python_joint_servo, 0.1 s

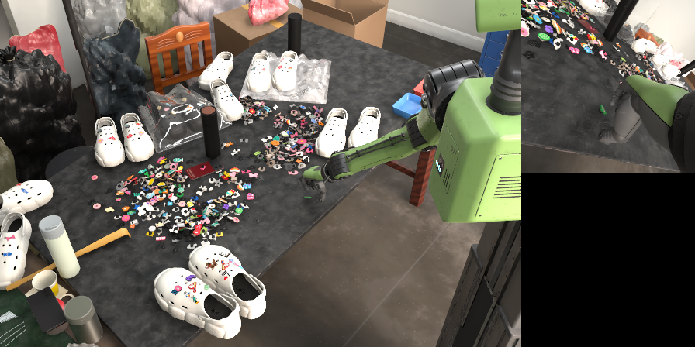R joints -16 37 64 -31 72, 292 -540 27, 0 0 -100, 56 -83 0, 18, tips 17 24 106, 17 70 108, 6 43 74, -10 40 66. Torso joints 873. Camera 497 752 1301, -2 -74 -67, -100 5 -3
arm.servo_j([-0.282, 0.638, 1.118, -0.540, 1.255])
arm.gripper.move(0.018)
arm.move_thumb(0.017, 0.024, 0.106)
arm.move_index(0.017, 0.070, 0.108)
arm.move_middle(0.006, 0.043, 0.074)
arm.move_ring(-0.010, 0.040, 0.066)
torso.move(0.873)

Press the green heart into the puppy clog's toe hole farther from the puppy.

arm.servo_j([-0.266, 0.618, 1.063, -0.462, 1.187])
arm.move_middle(0.006, 0.043, 0.075)
arm.move_ring(-0.009, 0.040, 0.066)
